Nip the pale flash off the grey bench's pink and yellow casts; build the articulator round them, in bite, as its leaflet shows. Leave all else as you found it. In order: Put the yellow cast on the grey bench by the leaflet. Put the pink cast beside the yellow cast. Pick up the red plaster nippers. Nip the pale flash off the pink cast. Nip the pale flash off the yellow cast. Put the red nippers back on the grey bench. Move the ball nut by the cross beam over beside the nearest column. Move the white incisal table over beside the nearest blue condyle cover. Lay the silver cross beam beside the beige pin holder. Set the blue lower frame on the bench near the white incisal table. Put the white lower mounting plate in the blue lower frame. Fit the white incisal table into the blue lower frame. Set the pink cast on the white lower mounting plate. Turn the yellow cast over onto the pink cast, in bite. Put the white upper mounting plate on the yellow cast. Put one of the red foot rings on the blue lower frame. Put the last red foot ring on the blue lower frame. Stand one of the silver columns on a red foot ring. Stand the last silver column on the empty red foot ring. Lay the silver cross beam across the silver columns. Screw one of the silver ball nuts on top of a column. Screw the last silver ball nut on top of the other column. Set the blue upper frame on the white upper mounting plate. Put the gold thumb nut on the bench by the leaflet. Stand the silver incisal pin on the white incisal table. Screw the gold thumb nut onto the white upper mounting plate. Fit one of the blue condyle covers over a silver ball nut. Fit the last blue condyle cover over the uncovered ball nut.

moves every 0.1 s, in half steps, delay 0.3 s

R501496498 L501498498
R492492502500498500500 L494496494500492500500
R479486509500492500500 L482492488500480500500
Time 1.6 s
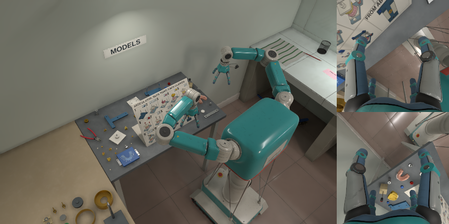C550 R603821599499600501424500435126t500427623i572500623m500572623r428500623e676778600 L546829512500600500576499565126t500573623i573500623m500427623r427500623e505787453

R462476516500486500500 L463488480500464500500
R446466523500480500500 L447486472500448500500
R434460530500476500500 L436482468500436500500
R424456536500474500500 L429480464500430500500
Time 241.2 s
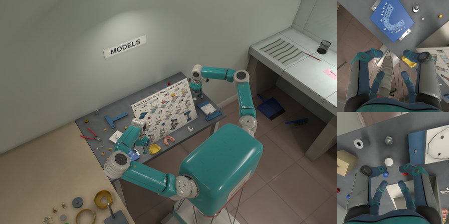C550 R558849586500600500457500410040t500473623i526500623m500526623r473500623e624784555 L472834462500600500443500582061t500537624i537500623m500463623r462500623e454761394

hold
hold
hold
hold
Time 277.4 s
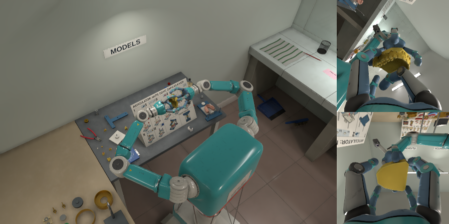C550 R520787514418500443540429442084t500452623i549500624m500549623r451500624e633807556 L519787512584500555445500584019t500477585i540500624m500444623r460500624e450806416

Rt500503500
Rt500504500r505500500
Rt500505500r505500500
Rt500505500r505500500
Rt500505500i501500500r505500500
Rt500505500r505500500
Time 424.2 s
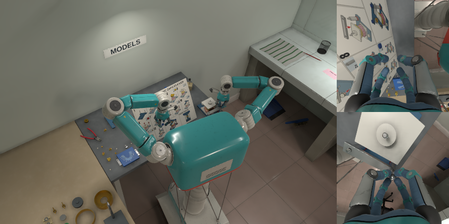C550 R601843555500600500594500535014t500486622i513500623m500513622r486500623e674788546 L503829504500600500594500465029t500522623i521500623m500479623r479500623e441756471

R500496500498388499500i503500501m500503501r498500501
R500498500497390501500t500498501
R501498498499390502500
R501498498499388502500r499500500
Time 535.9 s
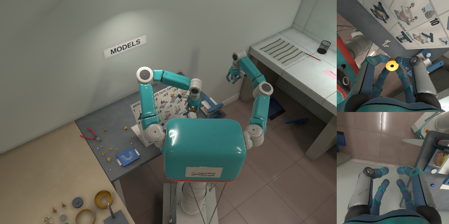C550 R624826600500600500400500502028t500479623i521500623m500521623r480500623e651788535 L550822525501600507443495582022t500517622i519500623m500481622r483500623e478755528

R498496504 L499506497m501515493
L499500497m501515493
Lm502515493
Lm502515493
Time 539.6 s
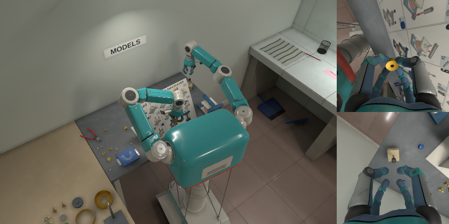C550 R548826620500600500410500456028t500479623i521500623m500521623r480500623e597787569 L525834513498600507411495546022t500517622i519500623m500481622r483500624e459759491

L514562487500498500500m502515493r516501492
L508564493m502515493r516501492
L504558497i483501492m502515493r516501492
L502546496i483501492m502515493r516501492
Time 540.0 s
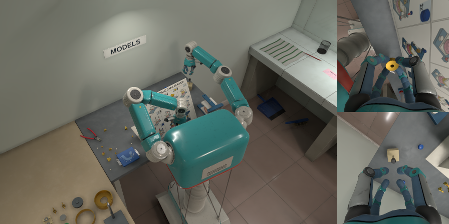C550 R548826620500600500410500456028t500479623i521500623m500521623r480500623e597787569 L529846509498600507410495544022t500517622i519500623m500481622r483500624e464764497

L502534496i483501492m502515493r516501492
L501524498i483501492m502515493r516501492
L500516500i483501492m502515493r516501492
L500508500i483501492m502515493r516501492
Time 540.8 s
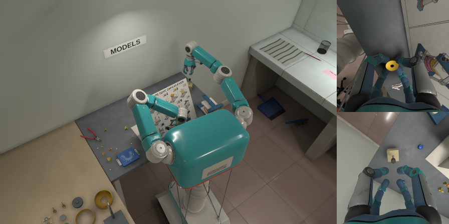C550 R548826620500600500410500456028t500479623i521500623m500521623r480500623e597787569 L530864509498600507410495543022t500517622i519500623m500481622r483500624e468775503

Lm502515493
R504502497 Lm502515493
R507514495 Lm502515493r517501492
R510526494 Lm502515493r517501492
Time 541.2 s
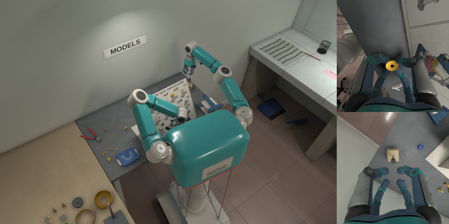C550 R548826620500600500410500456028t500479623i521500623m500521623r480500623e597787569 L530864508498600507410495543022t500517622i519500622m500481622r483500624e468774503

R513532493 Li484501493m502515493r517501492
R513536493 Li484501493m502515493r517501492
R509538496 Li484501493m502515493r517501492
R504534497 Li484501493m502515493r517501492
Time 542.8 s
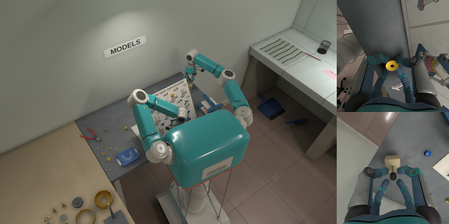C550 R551842619500600500410500456028t500479623i521500623m500521623r480500623e606797572 L530864508498600507410495543022t500517622i519500622m500481622r483500624e468774503

Rt500505500i495500500m500495500r504500500 Li484501493m502515493r517501492
Rt500505500i495500500m500495500r504500500 Li484501493m502515493r517501492
Rt500505500i494500500m500495500r504500500 Li484501493m502515493r517501492
Rt500501500i494500500m500499500r504500501 Li484501493m502515493r517501492
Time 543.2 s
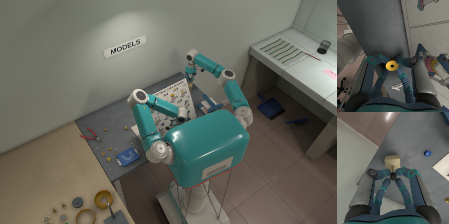C550 R551842619500600500410500456018t500485623i516500623m500516623r484500623e606797572 L530864508498600507410495543022t500517622i519500622m500481622r483500624e468774503

Rt500500499i499500499r505500500 Li484501493m502515493r517501492
Rt500505498i493500497m500493497r504500498 Li484501493m502515493r517501492
Rt500510495i487500492m500487493r510500493 Li484501493m502515493r517501492
Rt500512494i483500490m500484491r514500491 Li484501493m502515493r517501492
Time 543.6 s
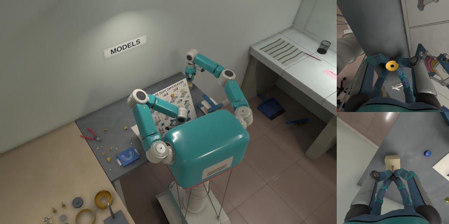C550 R551842619500600500410500456011t500489624i512500625m500513624r487500624e606797572 L531864508498600507410495543022t500517622i519500622m500481622r483500624e468774503

Rt500509495i486500492m500487493r511500493 Li484501493m502515493
Rt500508496i487500493r511500494 Li484501493m502515493
Li484501493m502515493
Li484501493m502515492r517501491
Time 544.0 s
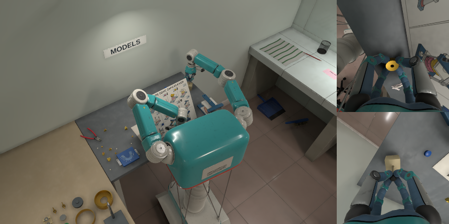C550 R551842619500600500410500456009t500490623i511500624m500512623r488500623e606797572 L531864508498600507410495543022t500517622i519500622m500481622r483500624e468774503

Li484501493m502515492r517501491
R501488498 Lt500495498i492500497m501508497r509500496
R501474498 L501498498t500499500i499500500m500500501r500500501
R501458498 Lt500502500i501500500m500498500r499500500
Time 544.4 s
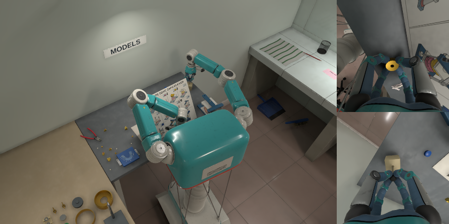C550 R551842619500600500410500456009t500490623i511500624m500512623r488500623e606797572 L531864508498600507410495543022t500517622i519500622m500482622r483500624e468774503

R501444498 Lt500503500i503500500m500497500r498500500
R501440498 L499490497t500504499i504500499m500496499r497500499
R500440500 L499476497i504500500m500497500
R505442491 L499456497i502500500m500499500r498500500
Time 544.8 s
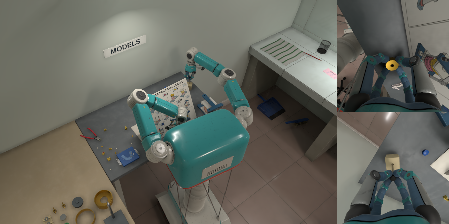C550 R551837619500600500410500456009t500490623i511500624m500512623r488500623e605795571 L531864509498600507410495543024t500518623i520500623m500480623r482500624e468774503

R513446480500498500500 L497438496t500501501i500500501r496500500
R527448462e552478505 L492420498t500501501i500500501m500499501
R540454438502496501500e585468507 L484408496t500501501
R550462420500494500500e600460499 L473402492500494500500t500501500
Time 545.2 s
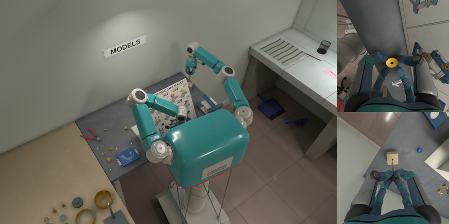C550 R551825618500600500410500456009t500490623i511500624m500512623r488500623e603788570 L530859508498600507410495543031t500522622i523500622m500477622r479500624e467771501

R550470411500494500500t500510494i485500491m500485492r513500492e596458490 L462404491498484499500
R547478409500496500500t500511494i483500490m500484491r515500491e588464484 L449410489499476497500
R545486408498496499500m500483491r516500491e577478483 L441418484497472496500
R543488412498496499500t500511494r515500491 L432428479496470498500r501500500
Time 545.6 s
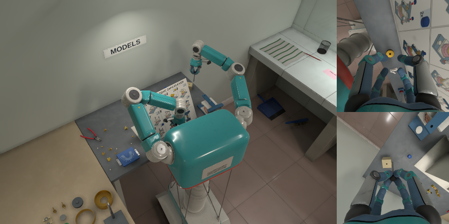C550 R559816606500600500412500453009t500490623i511500624m500512623r488500623e620782571 L526840508498600508409495542033t500523623i524500623m500476623r476500624e461760493

R537492422497496501500 L423436474496468498500
R530496439497496501500 L415446472496468498500
R522496455 L411454470496468498500
R513498471500498500500t500508496i487500493m500488494r510500495 L410464470496468498500
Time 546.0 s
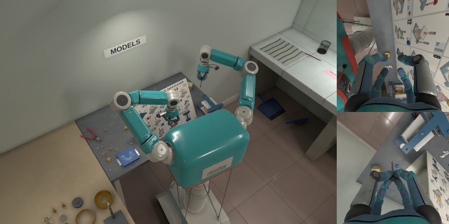C550 R569812587500600501413500450008t500490623i511500623m500512623r489500622e637776568 L514823505499600506403498523034t500523623i524500623m500476623r476500624e448753477

R508498481 L408472469496468498500
R506498489 L406478468496468500500
Rr511500494 L404482467497468501500
L410488470497470501500e478522413
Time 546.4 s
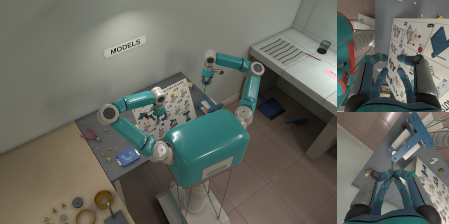C550 R574812577500600500414500449009t500490623i511500623m500512623r489500622e644776565 L494813499500600503400500499034t500523623i524500623m500476623r477500624e435754456

L420494475498474499500
L438496480498482499500
L453498486
L471498491499498502500
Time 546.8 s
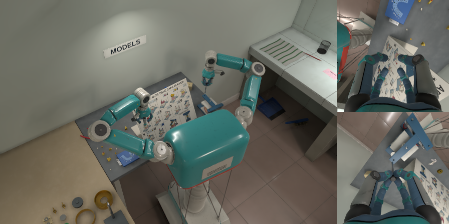C550 R575812576500600500414500448009t500490623i511500624m500512623r488500623e645776565 L474809492500600501403500475034t500523623i524500623m500476623r477500624e428759436

L482498495
L492498498
hold
hold
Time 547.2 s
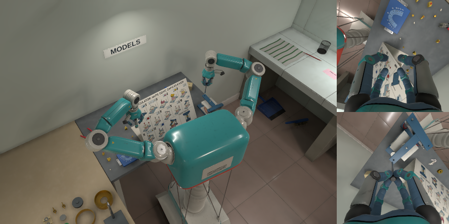C550 R575812576500600500414500448009t500490623i511500624m500512623r488500623e645776565 L463809489500600500406500467034t500523623i524500623m500476623r477500624e426763427

L501498498
hold
hold
L501498498
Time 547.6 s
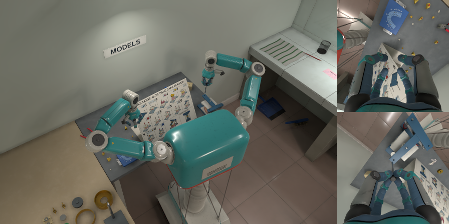C550 R575812576500600500414500448009t500490623i511500624m500512623r488500623e645776565 L462809489500600500406500467034t500523623i524500623m500476623r477500624e426763426

hold
hold
R497504496498500499500 L501498498
R497510496496500495500
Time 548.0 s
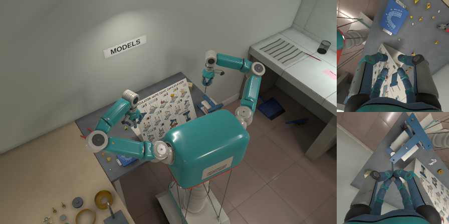C550 R575812576500600500414500448009t500490623i511500624m500512623r488500623e645776565 L462809489500600500406500467034t500523623i524500623m500476623r477500624e426763426

R497516496496500495500
R497520496496500498500
R499518497
R501512498
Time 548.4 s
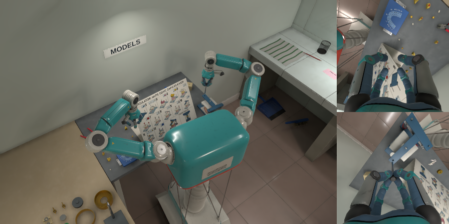C550 R574814575501600498414500448009t500490623i511500624m500512623r488500623e644776566 L462809489500600500406500467034t500523623i524500623m500476623r477500624e426764426

R501508498
R501506498
L501498498
hold
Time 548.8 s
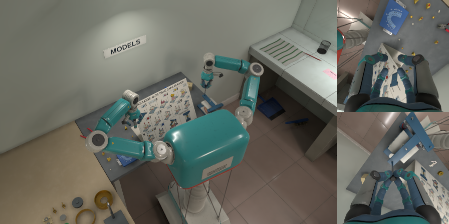C550 R574818575502600497414500448009t500490623i511500624m500512623r488500623e644778566 L462809489500600500406500467034t500523623i524500623m500476623r477500624e426764426

hold
R501510498
R501524498
R503532499
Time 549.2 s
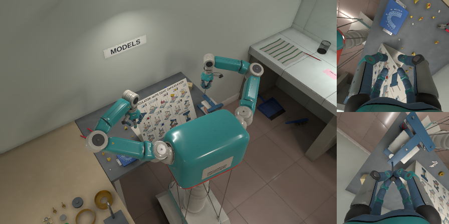C550 R574819575502600497414500448009t500490623i511500624m500512623r488500623e644779566 L462809489500600500406500467034t500523623i524500623m500476623r477500624e426764426

R501530498
R501516498
R501504498
hold
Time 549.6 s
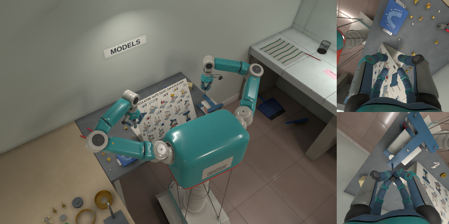C550 R574824575502600497414500448009t500490623i511500624m500512623r488500623e644781567 L462809489500600500406500467034t500523623i524500623m500476623r477500624e426764426

hold
hold
R501500498e501494498
R501506498
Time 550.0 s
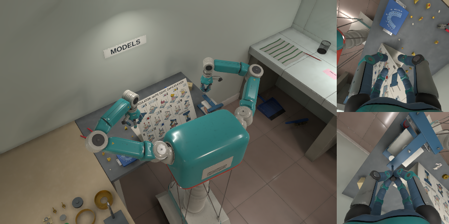C550 R574826575502600497414500448009t500490623i511500624m500512623r488500623e645782567 L462809489500600500406500467034t500523623i524500623m500476623r477500624e426764426

R501514498
R501522498
R501526498
R501528498
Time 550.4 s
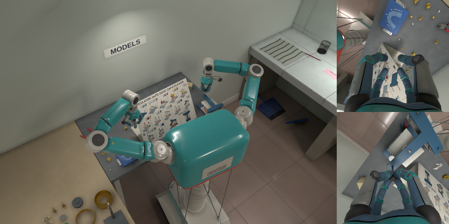C550 R574827575502600497414500448009t500490623i511500624m500512623r488500623e645781567 L462809489500600500406500467034t500523623i524500623m500476623r477500624e426763426

R501526498
R501522498
R500514500
R501510498
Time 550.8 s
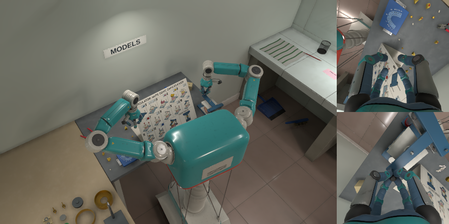C550 R574833575502600497414500448009t500490623i511500624m500512623r488500623e645784567 L462809489500600500406500467034t500523623i524500623m500476623r477500624e426763426

R501506498
R501504498
hold
hold
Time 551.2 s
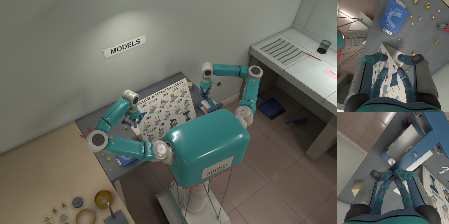C550 R574837575502600497414500448009t500490623i511500624m500512623r488500623e646786567 L462809489500600500406500467034t500523623i524500623m500476623r477500624e426763426

R500496500t500506497i490500495m500490495r509500495
Rt500502499i496500498m500496498r503500498
Rt500499500i501500500m500501500r499500500
R501492498t500498500i502500500m500502500r498500500
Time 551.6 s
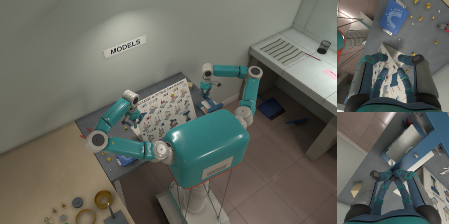C550 R574838575502600497414500448009t500490623i511500624m500512623r488500623e646786567 L462809489500600500406500467034t500523623i524500623m500476623r477500624e426763426

R501478498t500497500i503500500m500503500r497500500
R499462497t500496500i504500500m500504500r496500500
R488446484t500488499i512500499m500511499r488500500
R475440466t500486500i514500500m500512500r487500501
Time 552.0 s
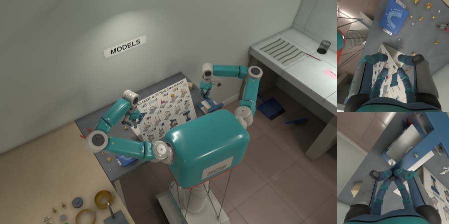C550 R574838575502600496414500448012t500488624i513500624m500514624r487500623e646786567 L462809489500600500406500467034t500523623i524500623m500476623r477500624e426763426

R458456443501492498500i511500500
R443478424500486500500r495500500e442478510
R436496416501482503500e433488511
R437508414502482501500e425498512
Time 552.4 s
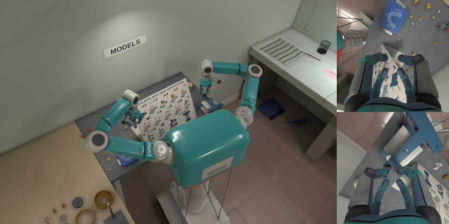C550 R572828572502600497414500449031t500478623i521500623m500522623r478500623e643782567 L462809489500600500406500467034t500523623i524500623m500476623r477500624e426763426

R439516415502482501500e422504510
R439522415501480503500e418506506
R439526415499480502500e413506501
R440528418499482502500e407512495
